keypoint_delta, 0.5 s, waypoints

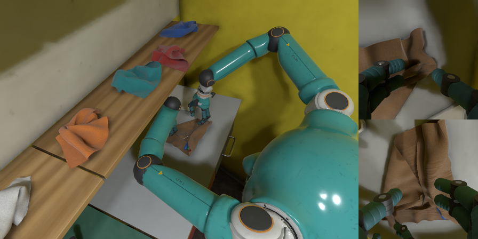R 31 745 740, -19 98 2, 66 15 -73, 40, tips 0 -29 146, 12 28 147, -12 28 147. L -127 775 705, -24 92 31, -71 -39 59, 33, tips 0 26 146, 12 -24 147, -12 -25 147. Base. Camera 1659, -5 71 70, 100 7 0

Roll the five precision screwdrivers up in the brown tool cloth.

R500500500497499503503500497t500500500i500500500m500500500 L507488433508502503512502494t500500500i500500500m500500500 B500500500
